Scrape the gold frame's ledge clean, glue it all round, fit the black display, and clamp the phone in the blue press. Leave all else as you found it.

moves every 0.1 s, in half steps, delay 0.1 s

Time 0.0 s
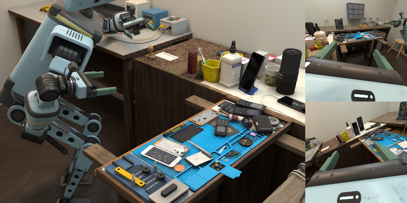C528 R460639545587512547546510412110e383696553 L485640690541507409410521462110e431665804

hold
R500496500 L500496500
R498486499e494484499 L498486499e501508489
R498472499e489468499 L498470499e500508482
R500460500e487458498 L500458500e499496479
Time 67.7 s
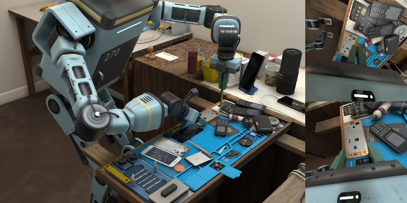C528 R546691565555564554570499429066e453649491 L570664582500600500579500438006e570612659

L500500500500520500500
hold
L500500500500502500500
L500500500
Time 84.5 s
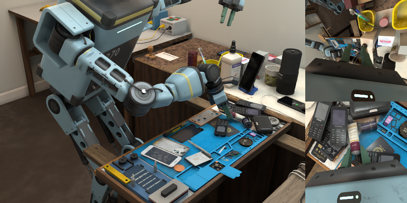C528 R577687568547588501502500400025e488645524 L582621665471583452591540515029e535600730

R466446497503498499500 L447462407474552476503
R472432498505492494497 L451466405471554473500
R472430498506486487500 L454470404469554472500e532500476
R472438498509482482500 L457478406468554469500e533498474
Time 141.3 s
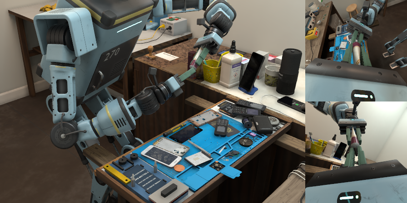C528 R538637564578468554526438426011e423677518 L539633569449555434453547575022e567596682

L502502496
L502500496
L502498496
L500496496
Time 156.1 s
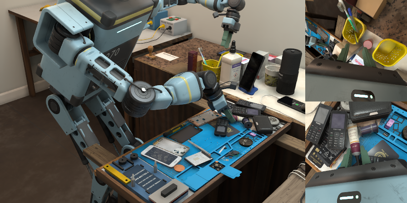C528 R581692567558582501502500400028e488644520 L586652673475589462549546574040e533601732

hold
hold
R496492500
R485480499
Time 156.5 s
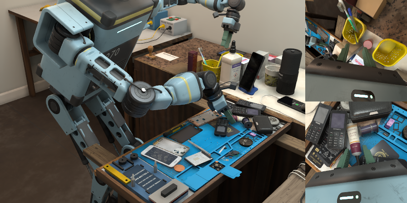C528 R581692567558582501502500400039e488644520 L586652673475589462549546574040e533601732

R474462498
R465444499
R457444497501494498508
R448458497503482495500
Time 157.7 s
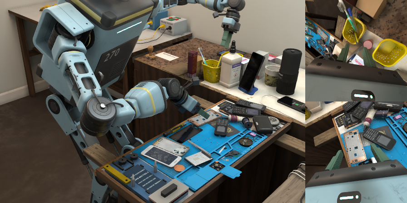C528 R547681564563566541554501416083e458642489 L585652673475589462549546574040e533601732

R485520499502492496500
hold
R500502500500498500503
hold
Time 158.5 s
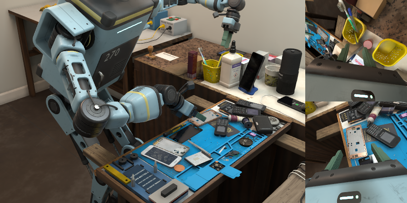C528 R544684564562564545559500419086e454642486 L586652673475589462549546574040e533601732

R503524504 L494526495493504505493
R503528504 L490536493492506507500
R502524501 L491538491490506506500
R500522500 L490536488494504504500
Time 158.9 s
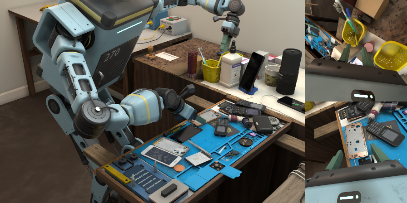C528 R544688564562564546559500419083e454644488 L584657671470586458549551570033e533602732

R500520500500502500460 L491530487496502503500
R500512500500500500460 L491526487
R500504500500500500460 L491526487
R501502498500500500490 L490524488
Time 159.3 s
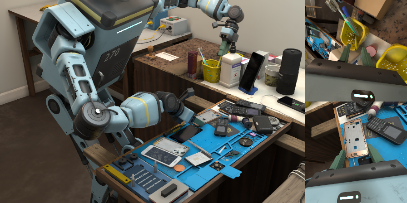C528 R544691564562564546559500419066e453646489 L582664669468584457549554568033e535603731

R501502498500500500490 L492520489
R500502500500500500490 L496512494
hold
hold
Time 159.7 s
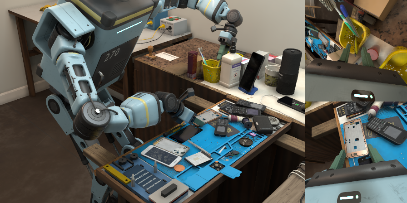C528 R544691564562564546559500419066e453646489 L581667667468584457549554568033e535604731

L500500500500500500467
hold
hold
hold
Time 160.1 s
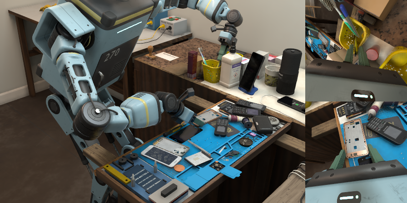C528 R544691564562564546559500419066e453646489 L581667667468584457549554568009e535604731

hold
hold
hold
hold
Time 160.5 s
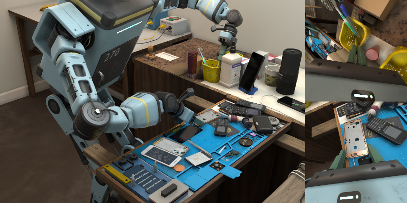C528 R544691564562564546559500419066e453646489 L581667667468584456549554568006e535604731

R503502499499498502500 L506486510
R503502499500494500500 L514468518
R504502500500492500500e513480495 L521446526
R504502500499492502500 L524434534
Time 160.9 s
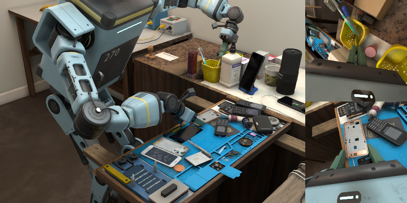C528 R545691564561564548561500421066e454645488 L583663669468584457549554568006e534603731

R504502500497492501500 L526428537
R504504502500492500500 L525426535
R504504502500492500500 L515424523504502497500
R504504502499492502500 L502426505508504493500
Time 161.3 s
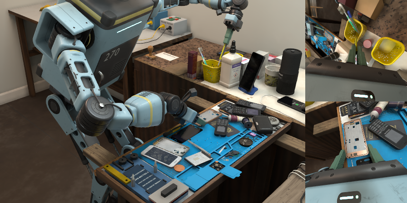C528 R546691565558564551566500425066e456641487 L588647677468584457549554568006e534602731

R504504500499492502500 L477438473515506487500
R504502500500494500500 L455452447520508483500
R502502501500496500500 L444460432522508482500
L441462429522508482500
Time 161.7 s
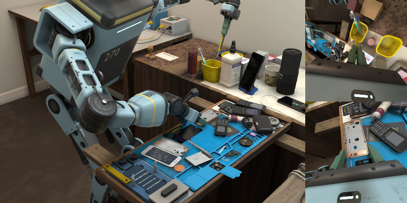C528 R546691565555564554570500428066e458638487 L582634670476592469558539571006e534600731

L440474426521508484500
L441488424520508483500
L443506421519508485500e550506462
L444516419518506486500e556508449
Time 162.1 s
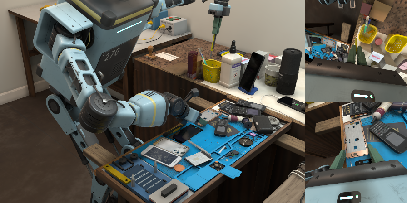C528 R546691565555564554570500429066e459638487 L569630654488598485566519573006e539601727

L447522418516506486500
L453526415515506487500
L466528410512504490500
L482532404507502495500e564510398
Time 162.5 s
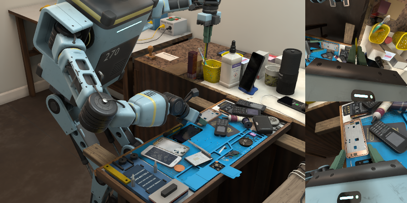C528 R546691565555564554570500429066e459638487 L558635636498600498571503571006e553604713

L497536403504502497500e552502403
L510538402e541506407
L514540402
L517540401
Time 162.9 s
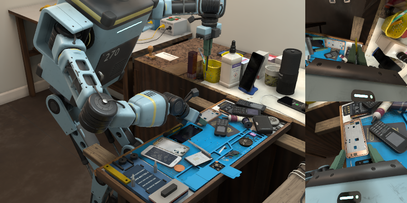C528 R546691565555564554570500429066e459638487 L557643615500600501571500570006e565606692

L517540401
L515540405500500500500
L515546420
L512552439
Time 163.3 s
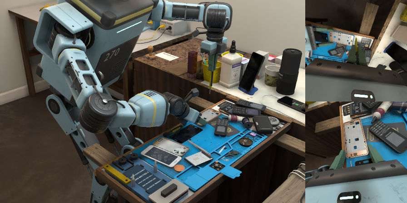C528 R546691565555564554570500429066e459638487 L560651595500600501571500570006e569611671

L507550468
L503540490
L502522501
hold
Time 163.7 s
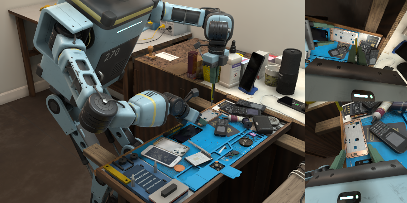C528 R546691565555564554570500429066e459638487 L561661589500600501571500570006e569616664

hold
hold
L501500498500508500500
L504500497500516500500
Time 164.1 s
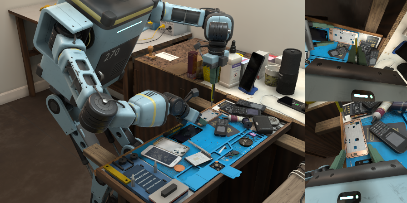C528 R546691565555564554570500429066e459638487 L561661589500600500572500570006e569616664

L504500497500528500500
L505502498500538500500e502490501
L507502495500550500500
L510502494500562500500
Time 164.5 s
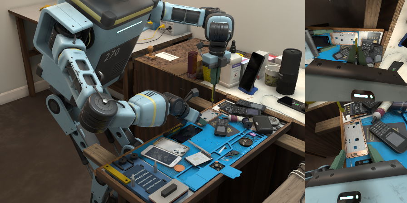C528 R546691565555564554570500429066e459638487 L562661588500600500586500551006e569615664

L510502494500574500500
L512502495500584500500
L512502493500588500500
L512502493500586500500e501490494
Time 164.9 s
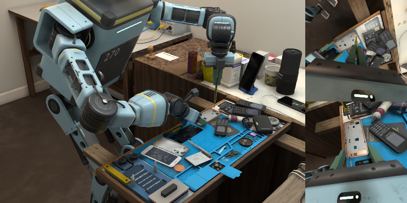C528 R546691565555564554570500429066e459638487 L565662587500600500600500496006e569615663

L510502494500578500500e502488496
L510502494500568500500
L507502495500554500500
L506500496500544500500
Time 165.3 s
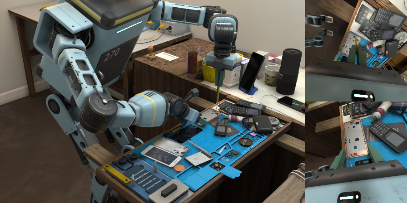C528 R546691565555564554570500429066e459638487 L567662585500600500584500445006e569613662

L504500497500532500500
L503500499500520500500
L501500498
L500500500500502500500
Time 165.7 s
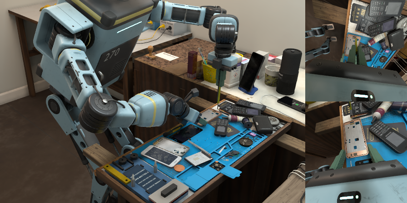C528 R546691565555564554570500429066e459638487 L567662585500600500570500429006e569613661

L500500500
hold
L500502500
L498510499
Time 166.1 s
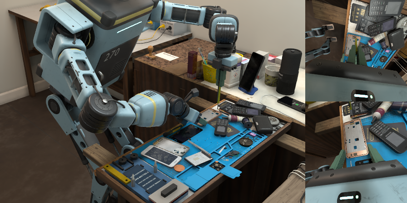C528 R546691565555564554570500429066e459638487 L567662585500600500570500429006e569613661

L496516498
L496518498
L496518503
L487512518
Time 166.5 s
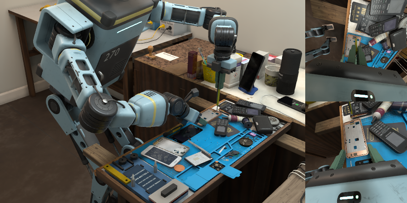C528 R546691565555564554570500429066e459638487 L567665585500600500570500429006e569614661

L476510531
L479510525
R501504498 L493510510
L515510487
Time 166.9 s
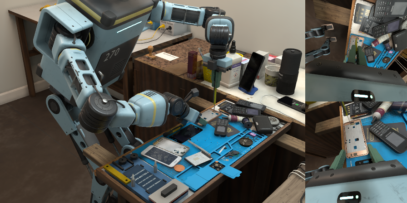C528 R546691565555564554570500429066e459638487 L564665588502600498570498429006e569615666

L532510471
L529510472
L512510490
L488510516e500498522
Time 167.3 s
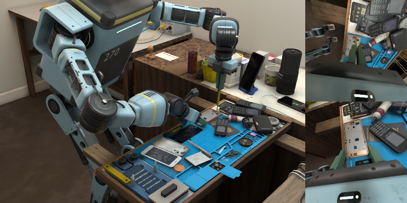C528 R546691565555564554570500429066e459638487 L568665584499600501570502429006e569615660

L471510532
L474510530
L486510515
hold
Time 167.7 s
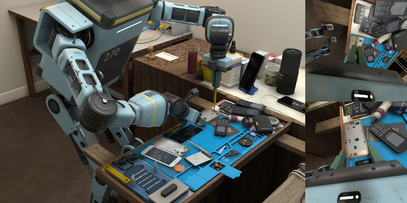C528 R546691565555564554570500429066e459638487 L564665588502600498570498429006e569614666

hold
hold
L509512495
L520514487
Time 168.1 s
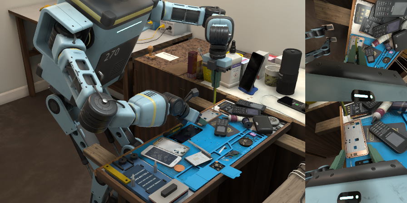C528 R546691565555564554570500429066e459638487 L564665588501600499570498429006e569614666

L526514479
L529514476
L521514484
L511514496
